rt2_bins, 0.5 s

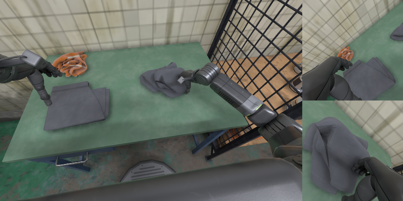R 507 -261 850, 1 0 -100, 99 12 1, 70, tips 15 4 124, 21 89 125, 4 89 125, -12 90 122, -27 89 109. L 379 261 1094, 0 0 -100, -100 0 0, 96, tips 15 12 123, 21 -106 124, 4 -106 125, -13 -107 122, -28 -104 102. Base. Head -9 56. Camera 66 -10 1424, 54 -8 -84, -15 -99 0

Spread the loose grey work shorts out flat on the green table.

0 128 129 124 128 127 128 68 128 128 128 128 128 128 128 128 128 128 128 128 128 128 128 128 128 128 128 128 128 0 128 128 128 128 128 128 128 128 128 128 128 128 128 128 128 128 128 128 128 128
